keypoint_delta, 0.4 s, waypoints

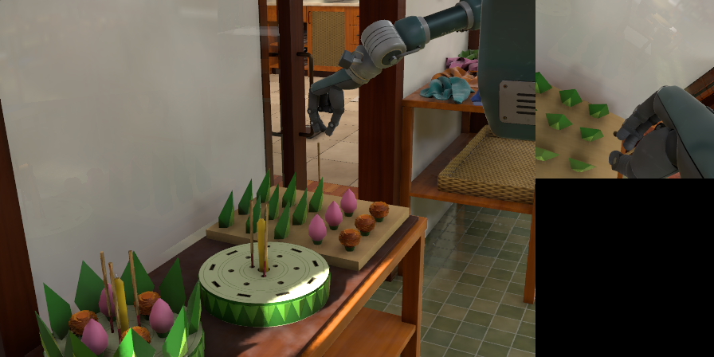R 101 376 1360, -14 99 1, -78 -12 62, 11, tips 15 30 124, 16 60 126, 4 52 123, -10 40 66, -21 39 59. Base. Camera 601, -1 34 94, 100 4 0

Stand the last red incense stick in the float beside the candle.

R540519610499501501511500523t500500500i500500500m500500500r500500500l500500500 B500500500
